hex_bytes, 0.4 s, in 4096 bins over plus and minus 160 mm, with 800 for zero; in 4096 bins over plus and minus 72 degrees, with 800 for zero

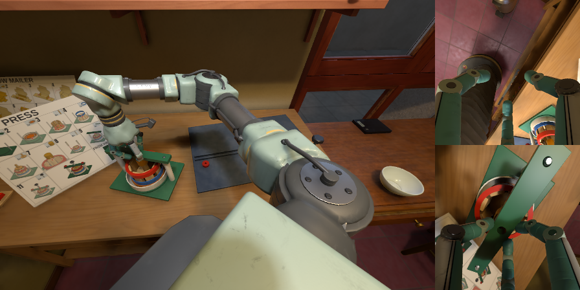R -283 429 365, 2 100 2, -20 2 -98, 32, tips 0 -31 147, 17 11 144, -17 11 144. L -530 364 -11, 0 100 0, -86 0 51, 60, tips 0 38 147, 33 -19 147, -33 -19 146. Base. Head -49 46. Camera 582, 0 72 69, 100 0 0

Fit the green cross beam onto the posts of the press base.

80B7FC845800800800E08800800800800800800800800800800800800800800800935800800800800800800800800800800800800800800
